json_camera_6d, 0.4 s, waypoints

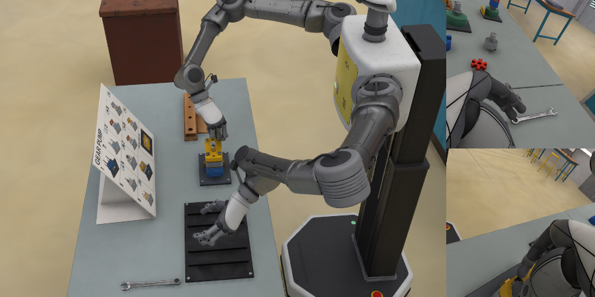R -17 -38 1795, 8 73 67, 55 53 -64, 0, tips 18 39 122, 19 63 123, 7 49 68, -11 46 61. L -61 212 1456, -76 31 57, 12 -80 59, 68, tips 12 -9 134, 26 -93 135, 7 -93 135, -11 -44 71. Base. Camera 1279, -3 -75 -66
{"right": {"position": [-0.017, -0.038, 1.795], "rotation": [0.830, -0.425, 0.361, 0.551, 0.530, -0.644], "gripper": 0.000, "thumb": [0.018, 0.039, 0.122], "index": [0.019, 0.063, 0.123], "middle": [0.007, 0.049, 0.068], "ring": [-0.011, 0.046, 0.061]}, "left": {"position": [-0.061, 0.212, 1.456], "rotation": [-0.641, -0.514, -0.570, 0.120, -0.801, 0.587], "gripper": 0.068, "thumb": [0.012, -0.009, 0.134], "index": [0.026, -0.093, 0.135], "middle": [0.007, -0.093, 0.135], "ring": [-0.011, -0.044, 0.071]}, "base": [0.000, 0.000, 0.000]}

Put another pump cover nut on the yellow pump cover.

{"right": {"position": [-0.017, -0.038, 1.793], "rotation": [0.031, -0.702, 0.712, 0.998, -0.015, -0.058], "gripper": 0.006, "thumb": [0.017, 0.035, 0.122], "index": [0.019, 0.066, 0.123], "middle": [0.007, 0.048, 0.073], "ring": [-0.011, 0.044, 0.065]}, "left": {"position": [-0.061, 0.213, 1.456], "rotation": [-0.641, -0.514, -0.571, 0.120, -0.801, 0.586], "gripper": 0.068, "thumb": [0.011, -0.008, 0.134], "index": [0.026, -0.093, 0.135], "middle": [0.007, -0.093, 0.135], "ring": [-0.011, -0.043, 0.071]}, "base": [0.000, 0.000, -0.001]}
